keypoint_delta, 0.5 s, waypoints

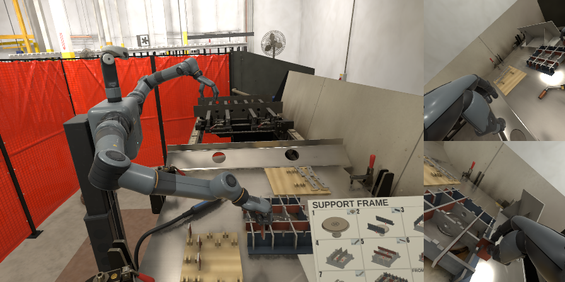R 151 574 699, 14 99 2, 99 -14 -2, 0, tips 23 44 121, 25 62 125, 6 44 74, -13 40 66. L -31 229 1383, 0 100 -1, -97 0 23, 45, tips 17 -16 123, 26 -78 125, 6 -77 125, -15 -78 121. Base. Camera 714, -2 34 94, 100 5 0

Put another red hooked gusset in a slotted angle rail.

R498520500503500502503500502t501508496i500493498m500500500r500500500 L499500500501500501501500501t500500500i500499500m500500500r500500500 B500500500
